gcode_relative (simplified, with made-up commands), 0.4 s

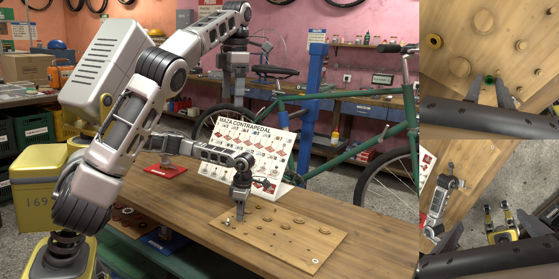R 403 26 497, 0 0 -100, 0 -100 0, 110. L 515 214 24, 0 0 -100, -49 -87 0, 29. Base. Camera 153 -822 661, 21 93 -31, 98 -21 3

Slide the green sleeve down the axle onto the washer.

T2 G91 G1 X0.1 Y0.5 Z-0.9 A0.0 B0.0 C0.0 S0.0
